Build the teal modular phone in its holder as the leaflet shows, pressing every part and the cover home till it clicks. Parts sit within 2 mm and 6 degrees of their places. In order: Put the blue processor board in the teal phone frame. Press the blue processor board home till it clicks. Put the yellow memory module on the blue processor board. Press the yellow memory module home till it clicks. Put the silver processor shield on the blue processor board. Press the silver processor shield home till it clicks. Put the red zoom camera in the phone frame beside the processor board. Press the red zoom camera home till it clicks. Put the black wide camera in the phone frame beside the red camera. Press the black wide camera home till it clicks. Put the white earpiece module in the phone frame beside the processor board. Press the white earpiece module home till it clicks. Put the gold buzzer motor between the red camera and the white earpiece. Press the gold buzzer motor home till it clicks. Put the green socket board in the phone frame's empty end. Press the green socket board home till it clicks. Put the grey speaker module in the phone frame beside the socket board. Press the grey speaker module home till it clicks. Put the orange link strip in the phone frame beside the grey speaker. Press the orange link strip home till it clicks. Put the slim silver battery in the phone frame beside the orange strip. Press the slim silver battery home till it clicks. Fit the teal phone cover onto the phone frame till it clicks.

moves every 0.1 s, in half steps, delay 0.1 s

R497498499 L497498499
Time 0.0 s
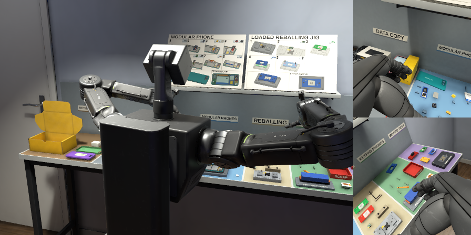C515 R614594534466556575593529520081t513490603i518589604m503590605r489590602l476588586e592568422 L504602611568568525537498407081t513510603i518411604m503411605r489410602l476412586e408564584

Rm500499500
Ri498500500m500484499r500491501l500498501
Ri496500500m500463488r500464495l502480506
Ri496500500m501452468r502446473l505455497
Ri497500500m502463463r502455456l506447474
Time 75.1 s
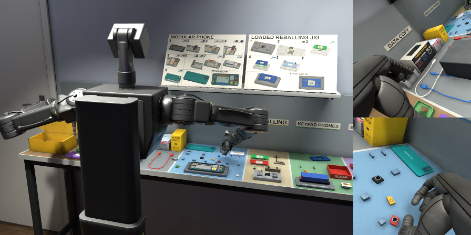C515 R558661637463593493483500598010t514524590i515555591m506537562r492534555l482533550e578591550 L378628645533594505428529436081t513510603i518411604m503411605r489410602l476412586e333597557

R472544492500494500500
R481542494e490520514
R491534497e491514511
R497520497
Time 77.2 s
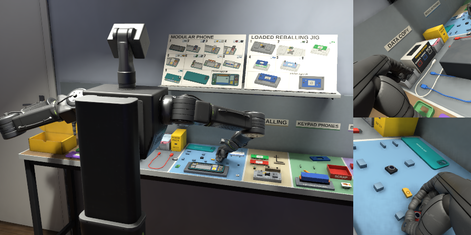C515 R553671636464593492479501598000t515532591i516545592m505536562r492533556l482533550e576595552 L378629645533594505428529436081t513510603i518411604m503411605r489410602l476412586e333597557

Rt500500499i500498499
Rt501502498i501495498m500500498r500500498l500500499
Rt501504497i501493497m500500497r500500497l501500498
hold
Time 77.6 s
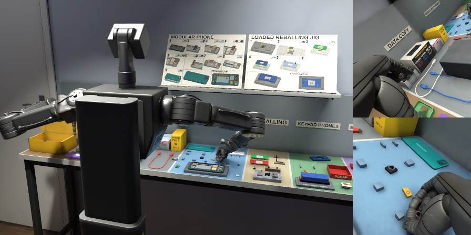C515 R553671636464593492479501598000t515534590i516545591m505537562r492534556l482533550e576595552 L378628645533594505428529436081t513510603i518411604m503411605r489410602l476412586e333597557

Rm500500497r500500497l501500498
Rt500502499i500498499m500500497l500500498
R501498497t500501500i500499500m500500498
R502486499t500498500i500502501m501500500
R504474499t500492501i499508501m500500502r500500502l500500501
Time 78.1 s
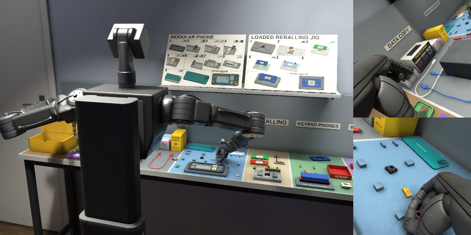C515 R553671636464593492479501598000t515534590i516544591m505537558r492533552l482533547e576595552 L378629645533594505428529436081t513510603i518411604m503411605r489410602l476412586e333597557

R511460501t500490501i499511501
R521454501t500491501m500500502
R529454505t500495500m500500502r500500502l500500501
R531464505m500500503l500500501
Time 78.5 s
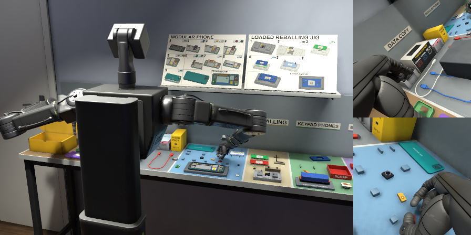C515 R555665636464593492479500598007t515526591i515553592m505537560r492533553l482533547e577592551 L378629645533594505428529436081t513510603i518411604m503411605r489410602l476412586e333597557

R522478503l500500501
Rl500500501
Rl500500502
hold
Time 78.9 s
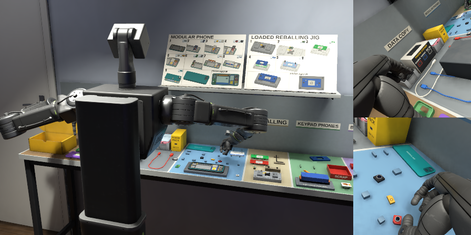C515 R559660637464593492479501598009t515524590i515555592m505536562r492533555l482533549e577591551 L378628645533594505428529436081t513510603i518411604m503411605r489410602l476412586e333597557

hold
R499484498500498500500
R500472500500494500500
R501474502500486500500
R501486504501478502500
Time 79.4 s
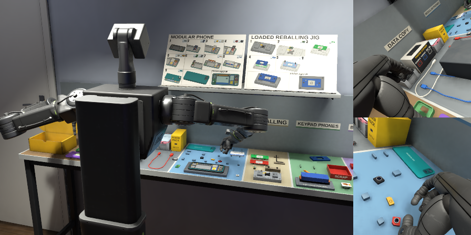C515 R559658637464593491478501598010t515524590i515555592m505537562r492533555l482533550e578590550 L378628645533594505428529436081t513510603i518411604m503411605r489410602l476412586e333597557

R502496506501472502500
R502502508502470499500
R500504506500470500500
R500506506500474500500
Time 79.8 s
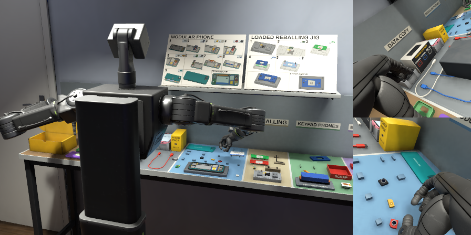C515 R560657638465593486463500593010t515524590i515555592m505537562r492533555l482533550e575592555 L378629645533594505428529436081t513510603i518411604m503411605r489410602l476412586e333597557

R499512504500480500500e478508537
R501520502500486500500
R502516499
hold
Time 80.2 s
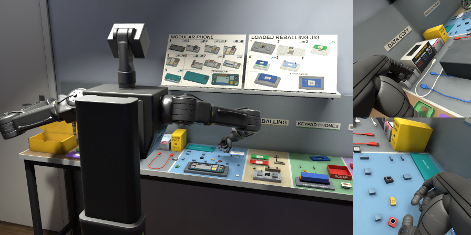C515 R560659639467593482451500587010t515524590i515555592m505537562r492533555l482533550e572594561 L378628645533594505428529436081t513510603i518411604m503411605r489410602l476412586e333597557

hold
hold
R489512491500496500500
R479526486500494500500
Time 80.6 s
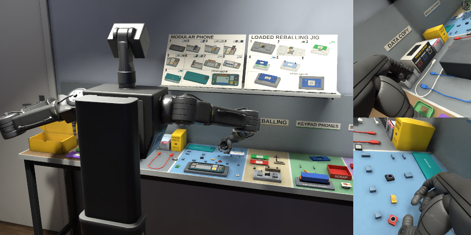C515 R560660639468593481450500586010t515524590i515555592m505537562r492533555l482533550e571594562 L378628645533594505428529436081t513510603i518411604m503411605r489410602l476412586e333597557

R471540482500494500500
R474544483502496499500
R483542487502496499500
R491534492
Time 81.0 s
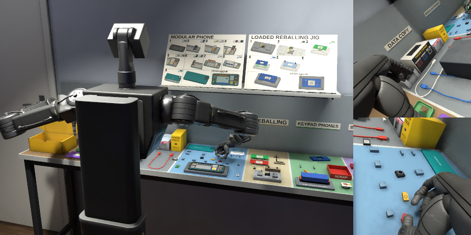C515 R555667637468593480447500585010t515524590i515555592m505537562r492533555l482533550e571597561 L378629645533594505428529436081t513510603i518411604m503411605r489410602l476412586e333597557

R498522494
hold
hold
hold
